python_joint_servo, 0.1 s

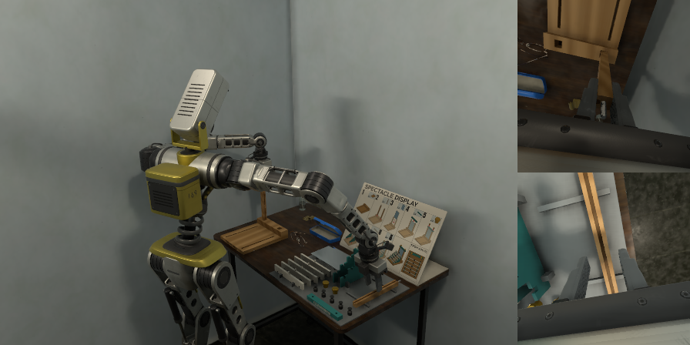R joints 53 98 -106 81 112 -28 -7, 221 -641 66, 18 -8 -98, -39 -92 0, 41. L joints 87 8 -91 60 -92 88 -150, 538 27 242, 0 0 -100, 39 92 1, 17. Torso joints 455. Base. Camera -1162 -1115 1018, 78 53 -33, 55 -84 -6
right.servo_j([0.916, 1.717, -1.857, 1.407, 1.960, -0.481, -0.125])
right.gripper.move(0.041)
left.servo_j([1.518, 0.134, -1.581, 1.052, -1.614, 1.531, -2.624])
left.gripper.move(0.017)
torso.move(0.455)
base.move(0.000, 0.000, 0.000)

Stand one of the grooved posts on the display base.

left.servo_j([1.509, 0.133, -1.585, 1.049, -1.619, 1.523, -2.624])
left.gripper.move(0.000)
